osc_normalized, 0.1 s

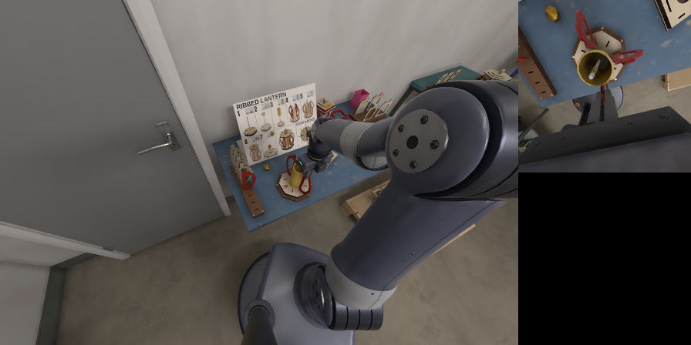R 412 129 159, -1 0 -100, 71 -71 0, 4. Base. Camera 7 179 717, 52 19 -83, 35 -94 0

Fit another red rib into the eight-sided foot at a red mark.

[0.002, 0.002, -0.008, 0.000, 0.000, 0.000, 1.00, 0.000, 0.000, 0.000]
